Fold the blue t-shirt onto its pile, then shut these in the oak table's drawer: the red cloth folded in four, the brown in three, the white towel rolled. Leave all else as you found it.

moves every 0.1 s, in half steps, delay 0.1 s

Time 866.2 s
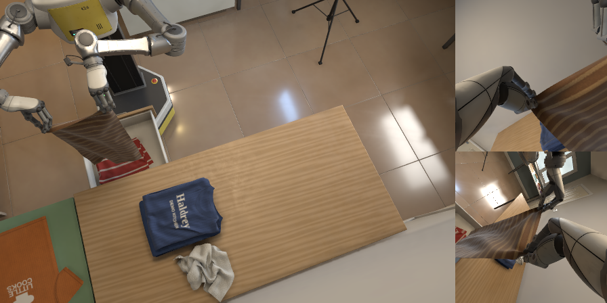C570 R339774371517586452597495526000t517540635i525553635m507556637r488551631e253789417 L391774389516587453472550582000t518453634i526442637m505448636r489449632e447782471

Rt503525490 Lt502478491
Rt503525490 Lt502478491
Rt503525490 Lt502478491
R498500504t503525490 Lt502478491
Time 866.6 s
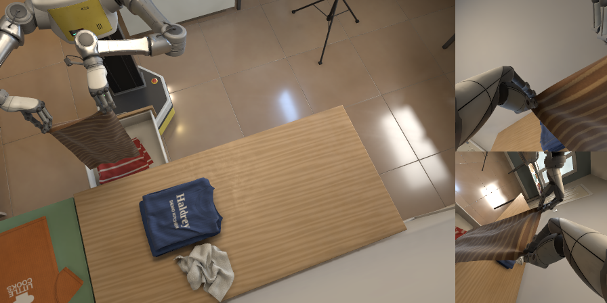C570 R339774371517586452597495526000t517540635i525553635m507556637r488551631e253789418 L391774389516587453472550582000t518453635i526441637m505447636r489449632e447782471

Rt503525490 Lt502478491
Rt503525490 Lt502478490
Rt503525490 Lt502478490
Rt503525490 Lt502478491
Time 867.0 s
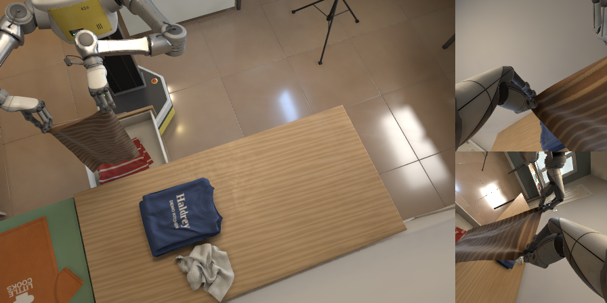C570 R339774371517586452597495526000t517540635i525553635m507556637r488551631e253790418 L391774389516587453472550582000t518453635i526441637m505447636r489449632e447782471

Rt503525490 Lt502478491
Rt503525490 Lt502478491
Rt503525490 Lt502478491
Rt503525490 Lt502478491
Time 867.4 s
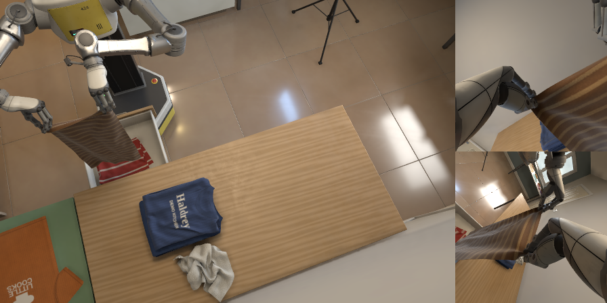C570 R339774371517586452597495526000t517540635i525553635m507556637r488551631e253790418 L391774389516587453472550582000t518453634i526441637m505447636r489449632e447782471

Rt503525490 Lt502478491
Rt503525490 Lt502478491
Rt503525490 Lt502478491
Rt503525490 Lt502478490
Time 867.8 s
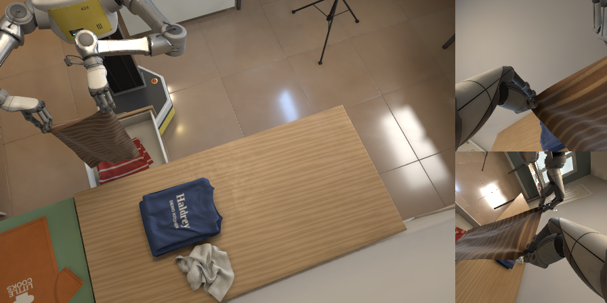C570 R339774371517586452597495526000t517540635i525553635m507556637r488551631e253790418 L391774389516587453472550582000t518453635i526441637m505447636r489449632e447782471

Rt503525490 Lt502478490
Rt503525490 Lt502478491
Rt503525490 Lt502478491
Rt503525490 Lt502478491
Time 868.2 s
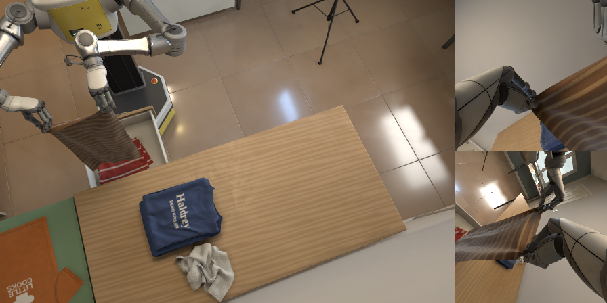C570 R339774371517586452597495526000t517540635i525553635m507556637r488551631e253790418 L391774389516587453472550582000t518453634i526441637m505448636r489449632e447782471

Rt503525490 Lt502478491
Rt503525490 Lt502478491
Rt503525490 Lt502478491
Rt503525490 Lt502478491
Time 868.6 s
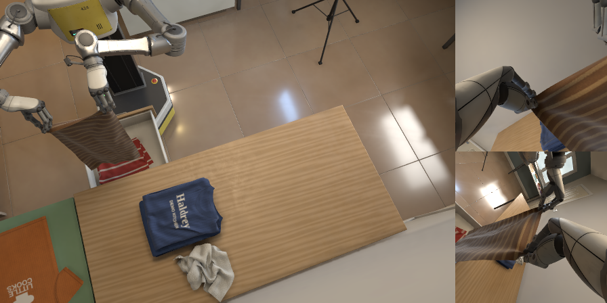C570 R339774371517586452597495526000t517540635i525553635m507556637r488551631e253790418 L391774389516587453472550582000t518453635i526441637m505447636r489449632e447782471

R500500500502500502500t503525490 L504502502t502478491
R501508492506500503500t503525490 L505508495504500502500t502478491
R504514486508500503500t503525490 L508514487508500503500t502478490
R504518482508502503500t503525490 L510518483508500503500t502478490
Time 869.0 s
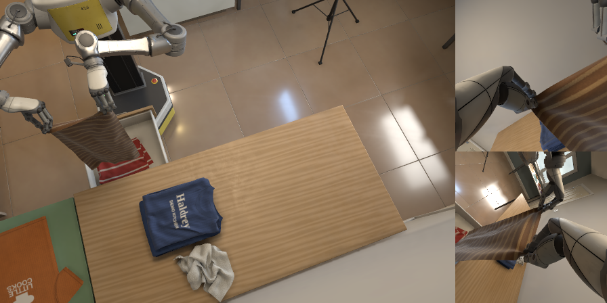C570 R339775370516588455597495526000t517540635i525553635m507556637r488551631e254789417 L392775388516588455472548583000t518453635i526441637m505447636r489449632e447782471

R502518480507502505500t503525490 L510518483508500503500t502478491
R502516482507500505500t503525490 L510518485508500503500t502478491
R504516484510500503500t503525490 L508516487508500503500t502478491
R503518488510500503500t503525490 L507518489509500505500t502478491
